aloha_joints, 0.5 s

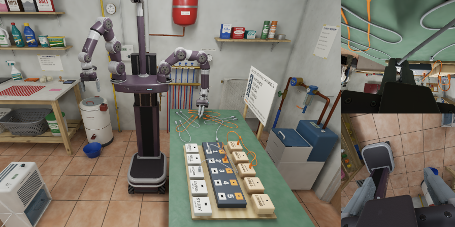R joints 31 2 7 132 0 39 -31, 284 -324 319, 0 0 -100, 0 -100 0, 94. L joints 92 48 38 90 69 49 -1, 208 478 84, 71 -20 -67, 34 94 8, 12. Torso joints 896. Base. Camera 1535 227 823, -88 1 -48, 0 100 1
[1.604, 0.840, 0.658, 1.573, 1.208, 0.859, -0.023, 0.13, 0.543, 0.034, 0.118, 2.305, -0.002, 0.683, -0.542, 1.00, 0.896, 0.000, 0.000, 0.000]

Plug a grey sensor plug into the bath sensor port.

[1.439, 0.592, 0.709, 1.665, 1.197, 0.819, -0.365, 0.00, 0.543, 0.034, 0.117, 2.305, 0.000, 0.684, -0.543, 1.00, 0.896, 0.000, 0.000, 0.000]
